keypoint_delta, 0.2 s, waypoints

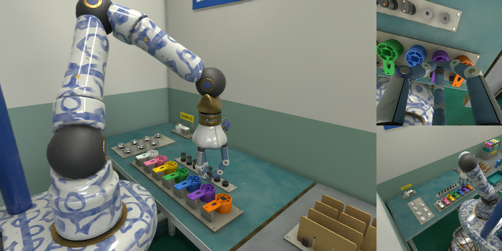R 55 333 562, 1 100 1, 38 1 -92, 13, tips 0 -15 146, 13 7 147, -12 7 147. Base. Camera 416, 0 32 95, 100 1 0

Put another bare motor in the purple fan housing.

R497502494507501485494501508t500507497i490495495m510494494 B500500500
